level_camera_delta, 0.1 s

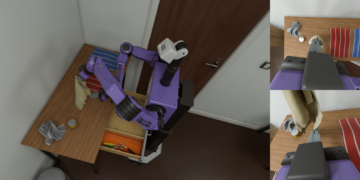R -181 1071 652, -91 42 3, 4 0 100, 2. L -236 830 629, -55 83 12, 34 9 94, 2. Base. Camera 1365, 11 82 56, 99 -14 0

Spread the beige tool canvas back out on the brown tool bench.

R521492504500502490501 L492508511490515504501 B500500500
